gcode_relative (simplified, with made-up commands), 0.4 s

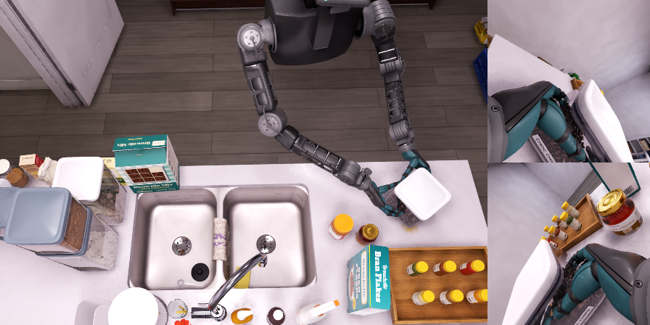R 640 225 94, 7 98 -16, 92 -13 -37, 96, tips 14 -4 125, 20 113 121, 3 116 122, -14 113 120. L 604 308 98, 87 -47 -17, -42 -87 27, 96, tips 13 9 124, 20 -115 120, 3 -118 122, -14 -114 119. Base. Camera 1028 -450 1515, -41 7 -91, 19 98 -1

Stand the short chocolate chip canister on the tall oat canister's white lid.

T1 G91 G1 X-0.2 Y-25.8 Z52.9 A-0.1 B-0.3 C-2.4 S85.4
T2 G91 G1 X1.2 Y-24.6 Z54.3 A-0.2 B-0.2 C-2.1 S91.8
